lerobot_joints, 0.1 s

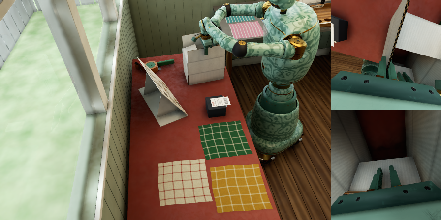R joints 88 35 -77 105 129 -115 98, 459 -120 164, -9 13 -99, 16 -98 -14, 21. L joints 106 7 -85 68 135 -119 111, 549 6 252, 1 -3 -100, 15 -99 4, 3. Torso joints 295. Base. Camera 744 1640 1353, 6 -72 -70, -99 3 -11
{"right_j1.pos": 88.2, "right_j2.pos": 35.4, "right_j3.pos": -76.9, "right_j4.pos": 104.9, "right_j5.pos": 128.7, "right_j6.pos": -115.1, "right_j7.pos": 97.6, "right_grip.pos": 19, "left_j1.pos": 106.3, "left_j2.pos": 6.9, "left_j3.pos": -84.8, "left_j4.pos": 67.9, "left_j5.pos": 135.2, "left_j6.pos": -118.8, "left_j7.pos": 110.6, "left_grip.pos": 3, "t1.pos": 295.0, "forward.pos": 0.0, "left.pos": 0.0, "turn_left.pos": 0.0}

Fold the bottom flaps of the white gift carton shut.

{"right_j1.pos": 88.5, "right_j2.pos": 35.1, "right_j3.pos": -76.9, "right_j4.pos": 104.1, "right_j5.pos": 129.2, "right_j6.pos": -115.3, "right_j7.pos": 97.3, "right_grip.pos": 19, "left_j1.pos": 106.3, "left_j2.pos": 6.9, "left_j3.pos": -84.9, "left_j4.pos": 67.7, "left_j5.pos": 135.2, "left_j6.pos": -118.7, "left_j7.pos": 110.9, "left_grip.pos": 0, "t1.pos": 295.0, "forward.pos": 0.0, "left.pos": 0.1, "turn_left.pos": 0.0}
